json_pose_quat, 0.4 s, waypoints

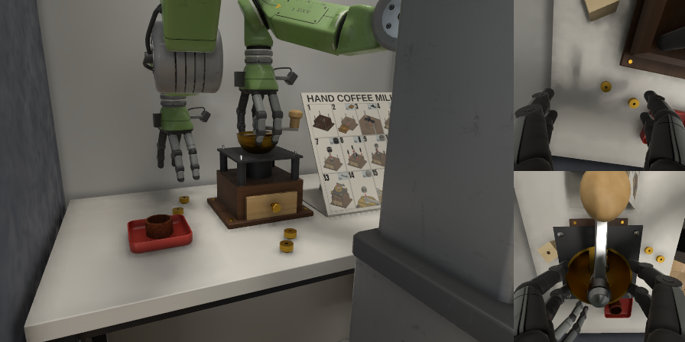R 452 -13 176, 0 0 -100, -100 1 0, 79, tips 19 -49 147, 18 46 147, -18 46 147, -18 -48 147. L 576 146 86, 0 0 -100, -99 -15 0, 126, tips 18 74 147, 18 -74 147, -18 -74 146, -18 74 147. Base. Camera -238 289 287, 89 -39 -25, -40 -92 0
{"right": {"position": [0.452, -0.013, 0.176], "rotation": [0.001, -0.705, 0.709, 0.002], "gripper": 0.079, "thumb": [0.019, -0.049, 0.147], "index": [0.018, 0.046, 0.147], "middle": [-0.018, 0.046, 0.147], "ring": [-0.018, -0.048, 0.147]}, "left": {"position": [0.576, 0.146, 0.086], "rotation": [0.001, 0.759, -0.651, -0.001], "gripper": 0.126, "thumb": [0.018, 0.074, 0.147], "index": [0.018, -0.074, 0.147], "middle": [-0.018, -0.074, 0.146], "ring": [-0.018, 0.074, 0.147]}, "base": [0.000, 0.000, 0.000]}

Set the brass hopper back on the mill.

{"right": {"position": [0.451, -0.013, 0.176], "rotation": [0.002, -0.705, 0.709, 0.002], "gripper": 0.072, "thumb": [0.019, -0.050, 0.147], "index": [0.018, 0.046, 0.148], "middle": [-0.018, 0.046, 0.148], "ring": [-0.018, -0.048, 0.148]}, "left": {"rotation": [0.002, 0.759, -0.651, -0.002], "gripper": 0.111, "thumb": [0.018, 0.061, 0.146], "index": [0.018, -0.062, 0.147], "middle": [-0.018, -0.061, 0.146], "ring": [-0.018, 0.062, 0.147]}}
